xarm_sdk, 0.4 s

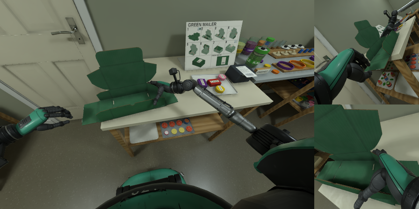R 527 -57 48, -17 81 -56, 98 10 -15, 96, tips 15 -36 106, 21 130 107, 4 131 108, -12 131 104, -31 125 83. L 444 329 46, 39 -53 -75, -46 60 -66, 14, tips 15 -33 124, 21 -61 125, 4 -61 125, -12 -62 122, -27 -64 109. Base. Head -11 45. Camera 138 -15 475, 59 -14 -79, -19 -98 3
right.set_servo_cartesian([526.6, -56.6, 48.1, -164.6, -54.7, 83.0])
right.set_gripper_position(850)
right.move_thumb(15.4, -36.3, 106.2)
right.move_index(21.4, 130.3, 106.7)
right.move_middle(3.6, 131.0, 107.9)
right.move_ring(-12.2, 130.9, 104.4)
right.move_little(-30.8, 125.4, 82.9)
left.set_servo_cartesian([444.3, 328.6, 45.9, -139.0, -0.5, -142.7])
left.set_gripper_position(120)
left.move_thumb(15.3, -32.7, 124.0)
left.move_index(21.0, -61.1, 125.5)
left.move_middle(4.3, -61.3, 124.8)
left.move_ring(-12.1, -61.6, 121.8)
left.move_little(-27.5, -64.1, 109.0)
base.move(0.0, 0.0, 0.0)
head.move(-11.1, 44.9)

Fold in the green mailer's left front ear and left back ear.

right.set_servo_cartesian([522.8, -57.1, 47.5, -164.6, -54.8, 83.1])
right.move_thumb(13.5, -34.7, 107.4)
right.move_index(21.0, 128.5, 108.0)
right.move_middle(3.6, 130.9, 108.0)
right.move_ring(-12.1, 130.9, 104.5)
right.move_little(-30.5, 125.7, 82.9)
left.set_servo_cartesian([444.3, 328.5, 45.9, -139.0, -0.5, -142.7])
left.set_gripper_position(124)
left.move_thumb(15.4, -32.6, 124.0)
left.move_index(21.7, -61.5, 125.1)
left.move_middle(4.3, -61.4, 124.8)
left.move_ring(-12.1, -61.5, 121.8)
left.move_little(-27.6, -64.4, 109.1)
base.move(-0.1, 0.0, 0.0)
